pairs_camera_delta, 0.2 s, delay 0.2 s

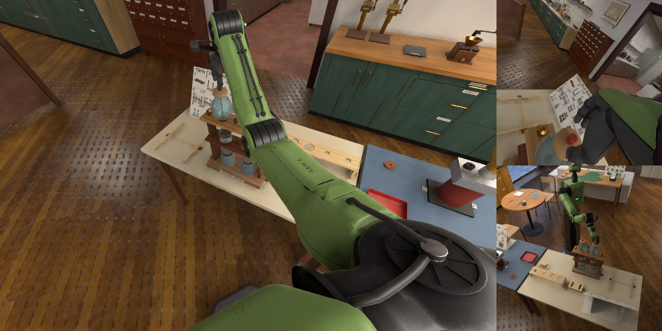R -103 -293 671, -5 58 81, -26 -79 55, 40, tips 15 19 124, 24 74 125, 6 74 126, -10 41 66. Base. Head -25 52. Camera 803, 0 -61 -79

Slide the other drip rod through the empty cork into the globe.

position x=+35 y=-74 z=-12 rotation rx=+0.1 ry=+2.1 rz=+1.4 grip=-1 thumb thumb_x=+0 thumb_y=+0 thumb_z=+0 index index_x=+0 index_y=+0 index_z=+0 middle middle_x=-1 middle_y=+0 middle_z=+0 ring ring_x=+0 ring_y=+0 ring_z=-1 | base forward=+0 left=+0 turn_left=+0.0
